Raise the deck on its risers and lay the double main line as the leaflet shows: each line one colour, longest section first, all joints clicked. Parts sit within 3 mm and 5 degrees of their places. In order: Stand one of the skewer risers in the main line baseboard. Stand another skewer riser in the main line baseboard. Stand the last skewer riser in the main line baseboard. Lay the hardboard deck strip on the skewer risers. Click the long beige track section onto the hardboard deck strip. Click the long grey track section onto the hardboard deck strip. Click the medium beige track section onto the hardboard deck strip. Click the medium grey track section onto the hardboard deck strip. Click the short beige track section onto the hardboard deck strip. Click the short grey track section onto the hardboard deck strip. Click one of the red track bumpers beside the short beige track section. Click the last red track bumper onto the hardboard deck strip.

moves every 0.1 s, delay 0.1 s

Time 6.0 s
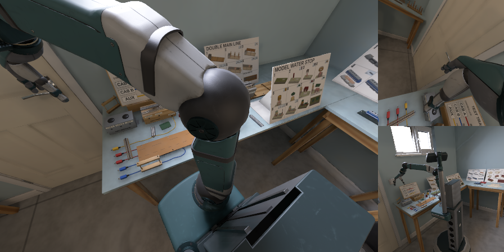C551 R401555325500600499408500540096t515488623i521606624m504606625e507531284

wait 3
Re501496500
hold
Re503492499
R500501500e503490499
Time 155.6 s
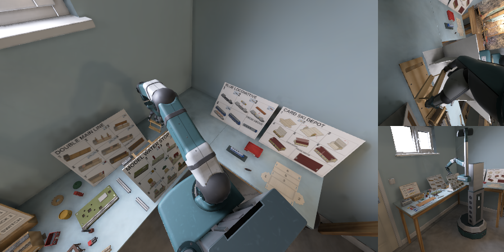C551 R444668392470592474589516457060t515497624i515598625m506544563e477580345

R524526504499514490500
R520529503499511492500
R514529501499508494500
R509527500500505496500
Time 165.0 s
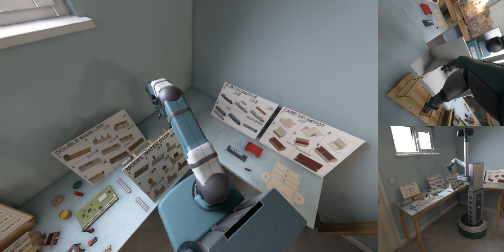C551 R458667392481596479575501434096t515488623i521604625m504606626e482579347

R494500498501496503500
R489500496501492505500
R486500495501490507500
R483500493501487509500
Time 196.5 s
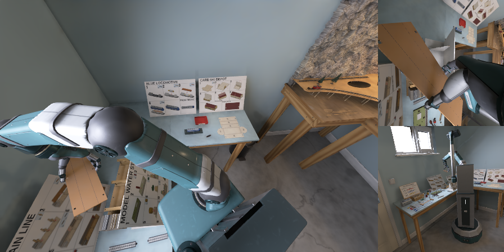C551 R391629295493586449571540558088t515495624i521599626m504597626e464551288

R494514504506516492500
R497517504507516492500
R499519504507515492500
R501524503507515491500
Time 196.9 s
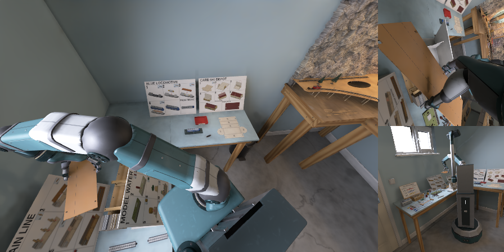C551 R388635297493591459587525542088t515495624i521599626m504597626e456559289

R503530502508515491500
R505539501508514492500
R508547501508513492500
R509551501507510493500
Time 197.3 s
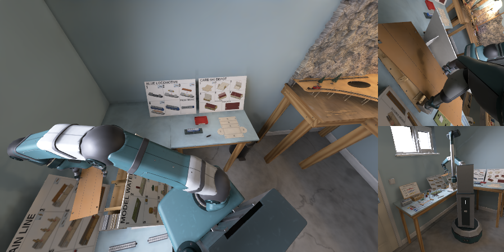C551 R390650298498596471596510525088t515495624i521599626m504597626e449568290

R507552501505508495500
R506548500504505497500
R505542500502503499500
R503535500501501500500
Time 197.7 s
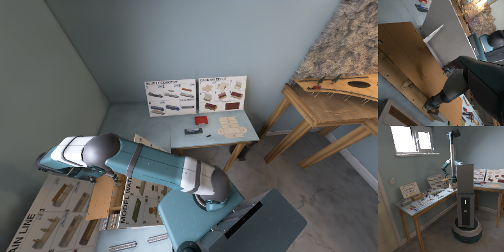C551 R393674299502597478599501514088t515495624i521599626m504597626e442580291

R502529500501501500500
R501521500
R500515500500500500500
R500508500
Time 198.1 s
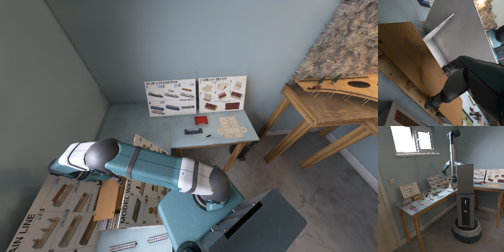C551 R394683299502598478599501513088t515495624i521599626m504597626e440584291

R500502500
hold
hold
R504500506499501499500
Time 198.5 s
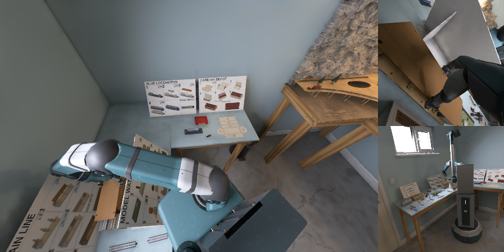C551 R394684299502598478599501514088t515495624i521599626m504597626e440586291

R509502512498501499500
R511504515498501499500
R510505514498502499500
R507505509
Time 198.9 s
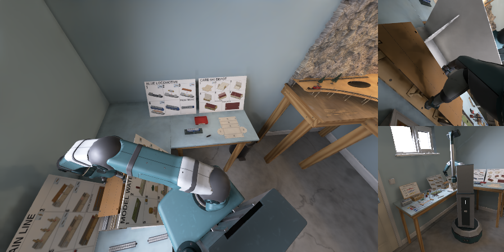C551 R397686304503597475599500511088t515495624i521599626m504597626e441585295

R504505504t500511502
R502503501
hold
hold
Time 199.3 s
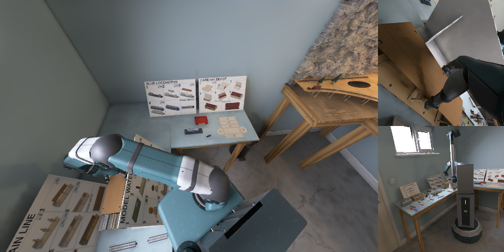C551 R399688305503597475599499511088t515495625i521599626m504597626e441586296

hold
hold
R499500500
hold
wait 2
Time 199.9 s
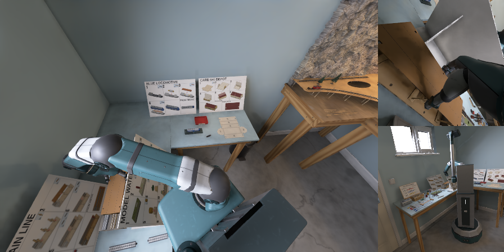C551 R398688305503597475599499511088t515495625i521599626m504597626e441586296

R501501501
R501502500500500501500
R501503500
hold
R501502500
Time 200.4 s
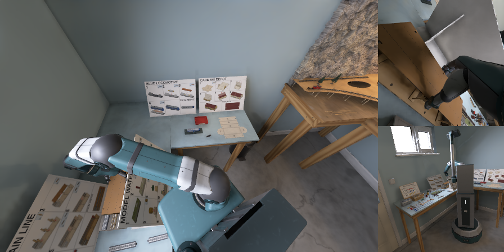C551 R399689305502597475599500511088t515495625i521599626m504597626e441586296

R501502500
R500503501
hold
R500502500
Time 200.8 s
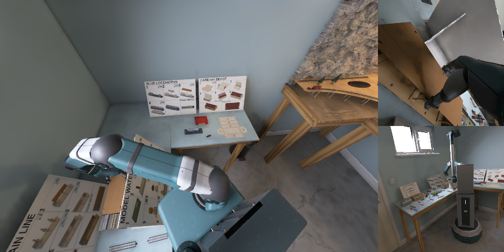C551 R399690305503597475599500511088t515495625i521599626m504597626e440587296

R500503499
R501503499
R501502500
R500502501
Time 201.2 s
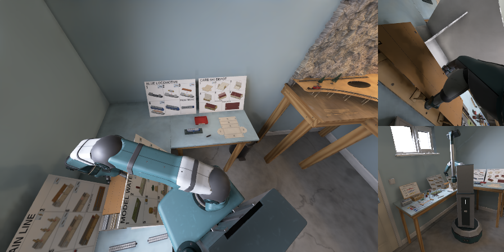C551 R399691305503597475599500511088t515495625i521599626m504597626e440587296

R499502501
R500502500
R500503499
R501503499
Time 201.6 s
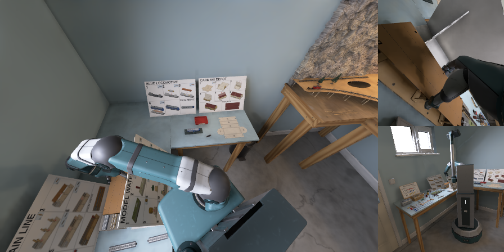C551 R399692305503597475599500511088t515495625i521599626m504597626e440588296

R500502500
R500502501
hold
R501501500
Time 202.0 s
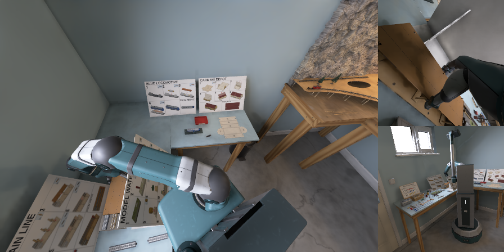C551 R399693305502597475599500511088t515495625i521599626m504597626e440589296

hold
hold
R500500500
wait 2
Rt500505501i500498501m500497500
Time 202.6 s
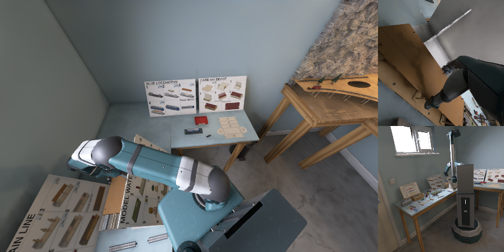C551 R399693305502597475599500511088t515494625i521598626m504597626e440589296

Rt500499500i500499500m500499500
Rt500498500i500502500m500502500
Rt500497499i500503499m500505500
Rt500497499i500506498m500508500
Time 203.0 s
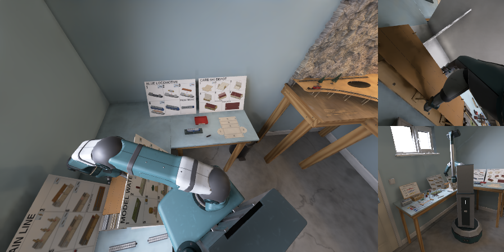C551 R399693305503597475599500511092t515491624i521599626m504598626e440589296

Rt500496499i500507498
Rt500497499m500504499
Rt500499500i500504499
hold
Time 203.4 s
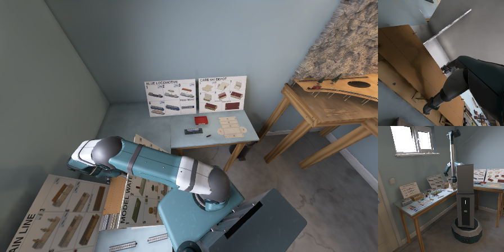C551 R399693305502597475599500511096t515487623i521605624m504606625e440589296

Rm500501500
hold
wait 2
R500497500
R500492500
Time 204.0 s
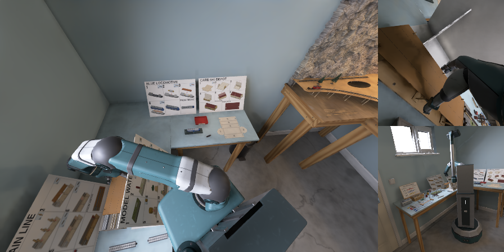C551 R399693305503597475599500511096t515488623i521606624m504607625e440589296

R501487500
R501483500
R500480500
R500478500
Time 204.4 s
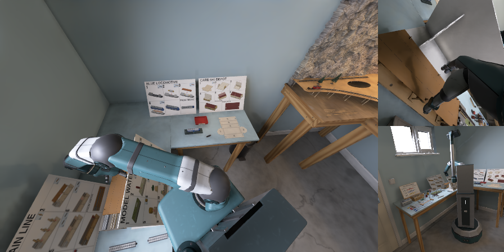C551 R399687305502597475599500511096t515488623i521606624m504607625e441586296

R500472500
R500467501
R500466501
R500470500
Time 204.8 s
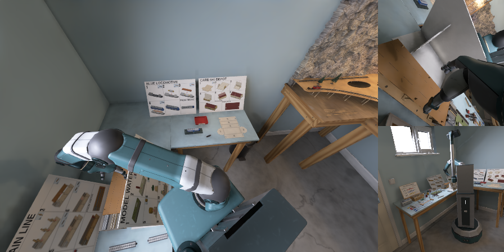C551 R399675305502597475599501511096t515488623i521606624m504607625e444579295

R500476500
R500482500
R500490500
hold
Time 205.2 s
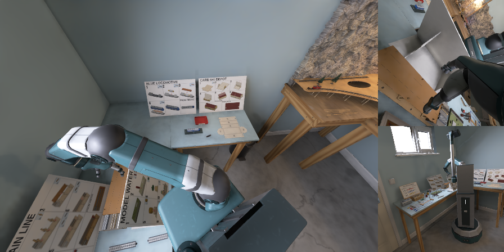C551 R398665305502597475599500511096t515488623i521606624m504607625e447573295

hold
hold
Rm500499500
Ri498500500m500485500
Ri496500500m500453485
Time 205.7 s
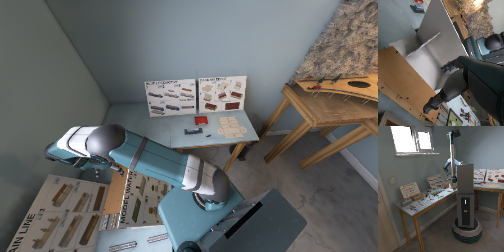C551 R399665305502597475599500511096t515488623i520606624m504603625e447573295

Ri495500500m501445465
Rm502458453
Rm502481464
Rm501494482
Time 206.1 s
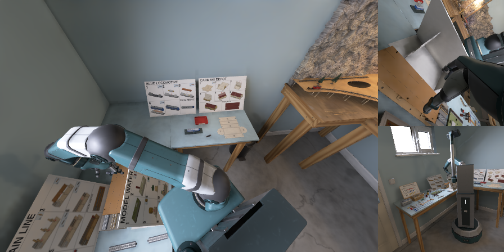C551 R399665305503597475599500511072t515488623i516604624m506545580e447573295

hold
hold
R501499503498498502500
R501500506496496505500
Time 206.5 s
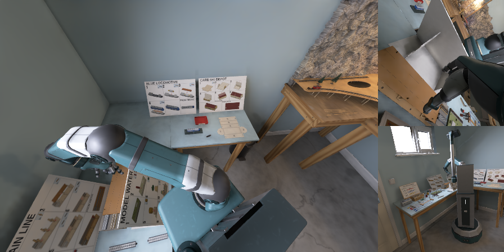C551 R399665306502597474599501512070t515488623i516604624m506543575e447572295

R501500510495494507500
R500500512494493509500
R500500513494491510500
R500500514494490511500
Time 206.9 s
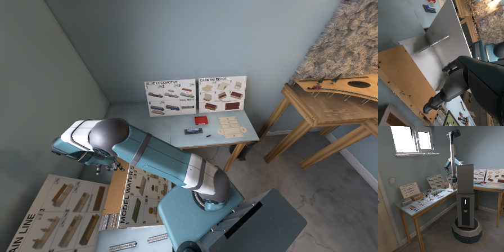C551 R398665309494594467597513520070t515488623i516604624m506543575e450569297

R500500515494489512500
R500500516495489512500
R500500515496488512500
R501500515496488512500
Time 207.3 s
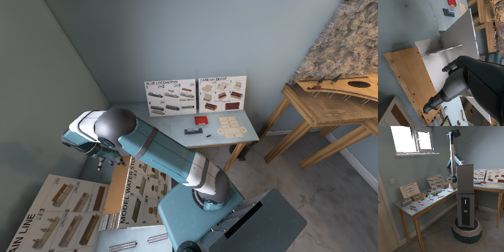C551 R398665317483588457587534535070t515488623i516604624m506543575e456563301

R501501514497488512500
R501500515498488511500
R500500514499488511500
R500500513499488510500
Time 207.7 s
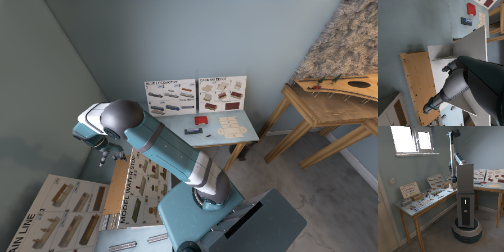C551 R398665323478584450573549549070t515488623i516604624m506543575e460558303

R501500511500489509500
R501500510500491507500
R500500508500493506500
R500500506501494504500
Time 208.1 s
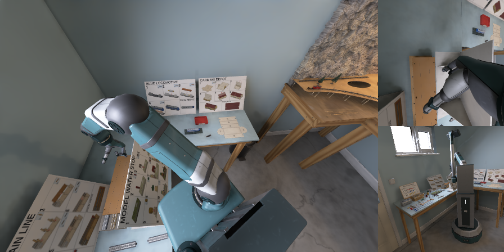C551 R398665327476581447560555557070t515488623i516604624m506543575e463556305

R500500503501497503500
hold
R500500500500500500500
hold
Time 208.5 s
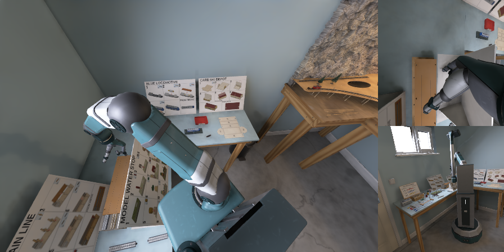C551 R398665328475581446556557560070t515488623i516604624m506543575e464555305

hold
B501500503
B501500508
B500500514
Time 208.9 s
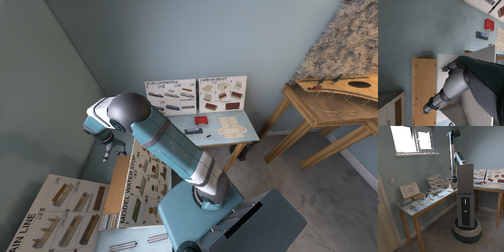C551 R398665328476581446556557560070t515488623i516604624m506543575e464556305

B500500520
B500500526
R500500499 B500500531
B500500536
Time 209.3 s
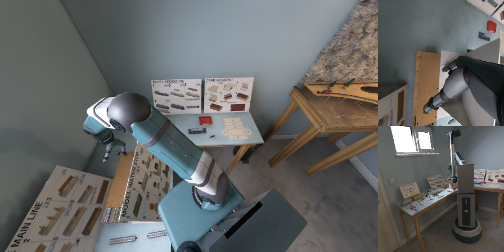C551 R398665328476581446556557560070t515488623i516604624m506543575e464556306

B500500542
B500500547
B500500552
B500500556
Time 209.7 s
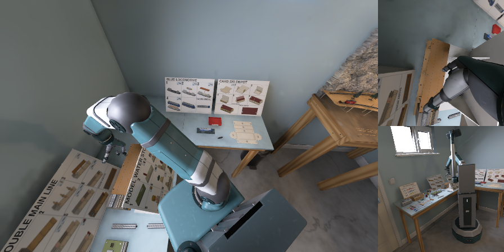C551 R398665328476581446556557560070t515488623i516604624m506543575e465556306

R500500499 B500500561
B500500565
B500500569
B500500572
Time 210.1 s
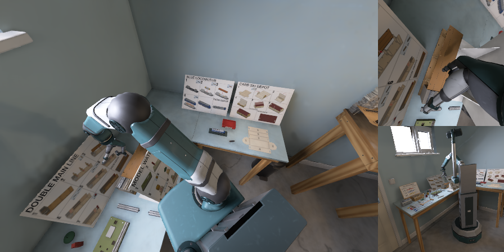C551 R398665327476581446556557560070t515488623i516604624m506543575e464556305

B500500575
B500500577
B500500581
R500499500 B500500583
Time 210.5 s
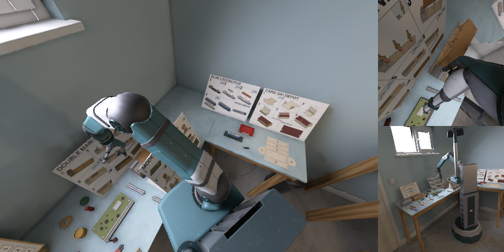C551 R398665327476581446556557560070t515488623i516604624m506543575e465556307

B500500584
R500500500 B500500586
B500500588
B500500588
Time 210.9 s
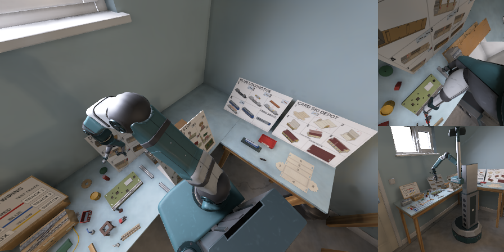C551 R398665327476581446556557560070t515488623i516604624m506543575e464556305

B500500588
B500500588
B500500587
B500500586
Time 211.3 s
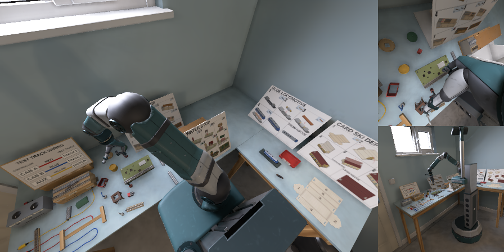C551 R398665327476581446556557560070t515488623i516604624m506543575e464556305

B500500585
B500500584
B500500582
B500500579
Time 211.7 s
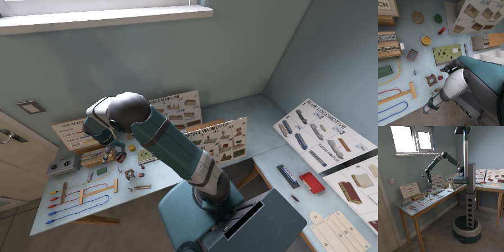C551 R398665327476581446556557560070t515488623i516604624m506543575e465556307

B500500575
B500500572
B500500569
B500500565
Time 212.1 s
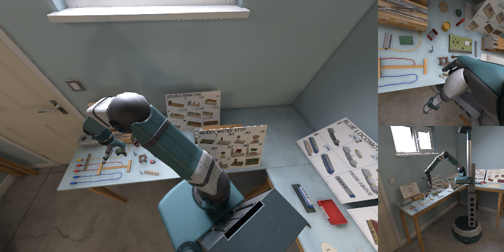C551 R398665327476581446556557560070t515488623i516604624m506543575e465556307

B500500561
B500500557
B500500552
R501500501 B500500547
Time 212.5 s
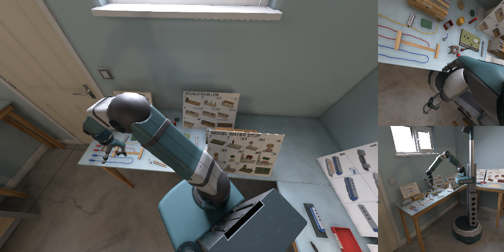C551 R398665327476581446556557560070t515488623i516604624m506543575e465556306

B500500543
B500500538
B500500532
R500499501 B500500526
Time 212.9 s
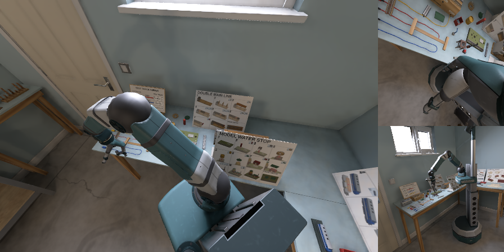C551 R398665328476581446556557560070t515488623i516604624m506543575e464556306

B500500520
R501500501 B500500515
R501500501 B500500509
B502500504
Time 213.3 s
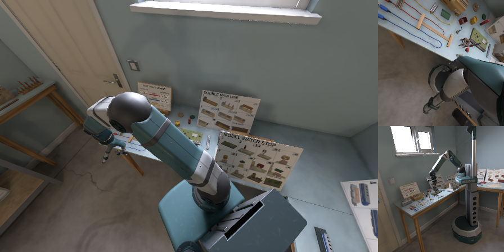C551 R398665328476581446556557560070t515488623i516604624m506543575e464556305

B511500502
B525500503
B535500505
B535500505
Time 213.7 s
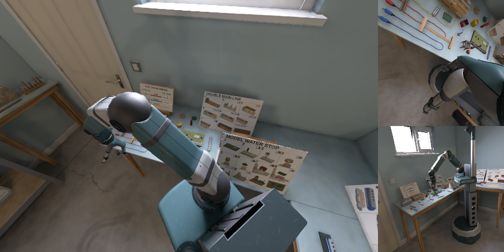C551 R398665328475581447556557560070t515488623i516604624m506543575e465556304

B523500503
hold
hold
hold
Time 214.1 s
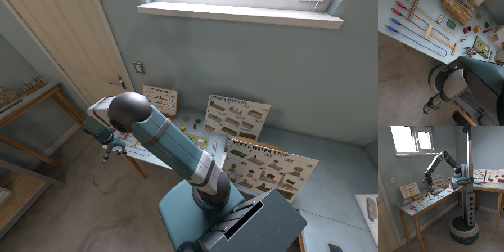C551 R398665328476581446556557560070t515488623i516604624m506543575e464556306

hold
hold
hold
hold
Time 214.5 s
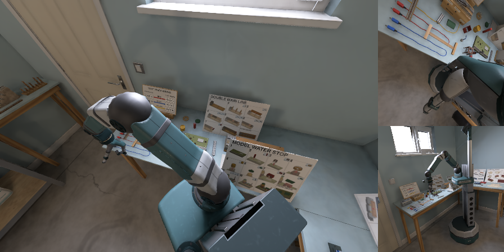C551 R398665328476581446556557560070t515488623i516604624m506543575e464556305

R498500504500497502500t500512501i499487501
R495500509500493503500
R494500514501490505500t500513501i500488499
R492500517501488506500t500510496i500490489
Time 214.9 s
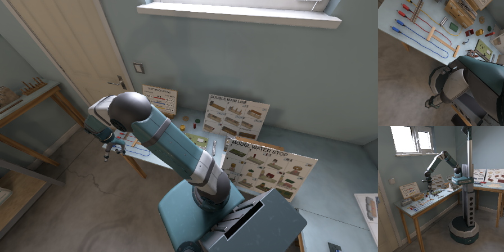C551 R397665331477580444548559565052t515500624i515590625m506543575e464556307

R491500519502485507500t500511489i501488482
R490501521503483508500t501513483i501490484
R490501522503483508500t501510486i502491492
R491500523504483507500t501511491i501497498
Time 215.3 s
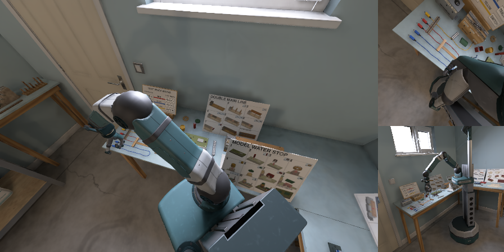C551 R393666339481580443528560575031t516514612i516577608m506543575e464558309

R491500523504483507500t500503497i501495500
R492501522505483506500t500505499i500497500
R491501523506483506500t500500499m500500499
R492501523506484506500t501503500
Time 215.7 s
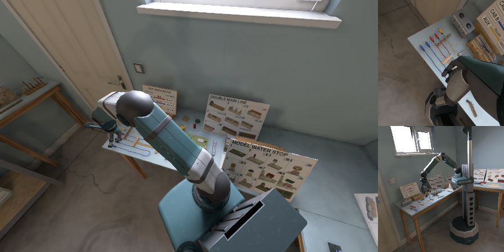C551 R390666348489582444502557582022t516521606i517572608m506543575e463560313

R493501523507484505500t500500499i500498499
R493501522507483505500t500502500i500499500
R493502522508483505500t499500500i500498500
R494503523508484504500t500501501i500501501
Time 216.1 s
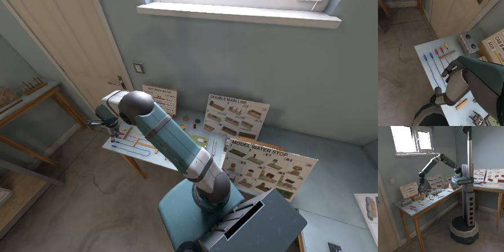C551 R387667358496587450477548585019t517522606i517570607m506543574e463563317

R495503523508484504500i500501500
R495503523509484503500
R496504523510484503500
R496504523510484503500
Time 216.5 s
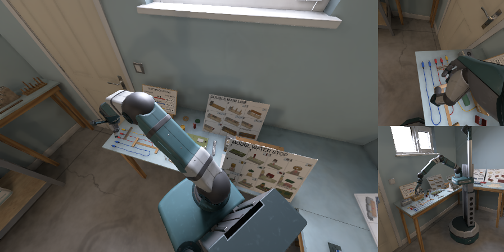C551 R385668369503592461455535582019t517523607i517571608m506543574e462567320

R496505523510484502500
R497506523511484502500
R498507523511485501500
R498508523511485501500
